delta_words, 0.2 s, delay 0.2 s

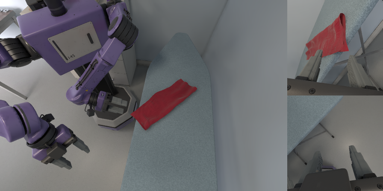R -244 476 34, 30 91 -30, -72 0 -70, 59. L -127 588 261, 90 41 -12, -43 87 -24, 53. Camera 1512, -4 87 48, 100 4 0

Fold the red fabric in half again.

R right 0 L right 3 down 37 near 12 tipaway 1 cw 4 tipright 11 open 3
